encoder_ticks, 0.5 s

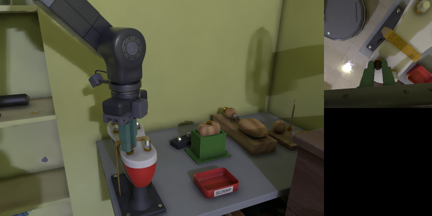R joints 16 29 105 0 46 67, 417 -169 194, 0 0 -100, 99 13 0, 14. Torso joints 473. Camera 31 -525 479, 77 53 -35, 56 -83 -1
2227,2377,3244,2047,2571,2805,14,473

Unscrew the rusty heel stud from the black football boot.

2228,2377,3242,2046,2574,2081,6,473
